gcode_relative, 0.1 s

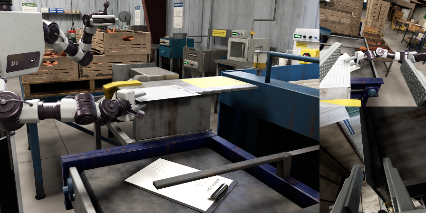R 619 93 218, 23 97 0, 0 0 -100, 34. L 338 300 505, 54 -84 -7, -84 -54 -3, 104. Camera 1074 -998 520, -32 91 -27, 94 34 1

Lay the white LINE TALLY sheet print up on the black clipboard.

T1 G91 G1 X0.0 Y0.1 Z0.3 A0.0 B0.0 C0.0 S0.0
